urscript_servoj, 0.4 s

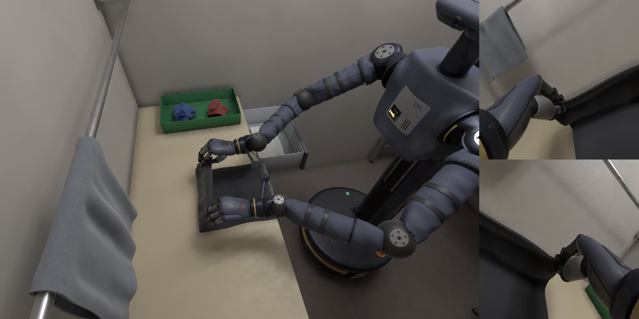R joints 54 15 -62 64 -29 -41 83, 796 -91 899, 71 -1 -70, 70 0 71, 0, tips 15 40 123, 22 52 126, 4 51 125, -13 47 122, -28 49 110. L joints 60 26 -74 67 -26 -30 102, 792 123 904, 70 -19 -69, -71 0 -71, 0, tips 14 -39 125, 22 -52 126, 5 -48 126, -13 -47 122, -27 -49 109. Torso joints 665. Base. Camera 779 529 1636, -13 -63 -76, -98 20 0
servoj([0.9436, 0.2574, -1.0773, 1.1086, -0.4980, -0.7230, 1.4493]) # right
rq_move(255) # right
set_thumb([0.015, 0.040, 0.123]) # right
set_index([0.022, 0.052, 0.126]) # right
set_middle([0.004, 0.051, 0.125]) # right
set_ring([-0.013, 0.047, 0.122]) # right
set_little([-0.028, 0.049, 0.110]) # right
servoj([1.0439, 0.4550, -1.2837, 1.1732, -0.4476, -0.5249, 1.7787]) # left
rq_move(255) # left
set_thumb([0.014, -0.039, 0.125]) # left
set_index([0.022, -0.052, 0.126]) # left
set_middle([0.005, -0.048, 0.126]) # left
set_ring([-0.013, -0.047, 0.122]) # left
set_little([-0.027, -0.049, 0.109]) # left
set_torso([0.665])
set_base([0.000, 0.000, 0.0000])

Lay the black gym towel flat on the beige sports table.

servoj([0.8730, 0.2889, -1.0755, 1.1916, -0.5493, -0.7593, 1.4741]) # right
set_thumb([0.020, 0.073, 0.106]) # right
set_index([0.018, 0.028, 0.115]) # right
set_middle([0.004, 0.041, 0.120]) # right
servoj([0.9740, 0.4966, -1.2842, 1.2673, -0.5197, -0.5790, 1.8239]) # left
set_thumb([0.021, -0.077, 0.104]) # left
set_index([0.018, -0.029, 0.115]) # left
set_middle([0.005, -0.037, 0.120]) # left
set_ring([-0.013, -0.048, 0.122]) # left
set_base([0.000, 0.000, -0.0006])
